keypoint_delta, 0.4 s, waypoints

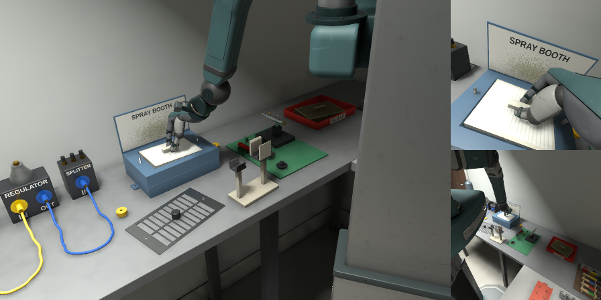R -192 504 936, -38 90 -19, -48 -2 88, 3, tips 15 33 124, 16 58 126, 7 44 67. Camera 590, -3 49 87, 100 7 0

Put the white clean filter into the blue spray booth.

R500517499497500505502500497t500505499i501495499m500500499
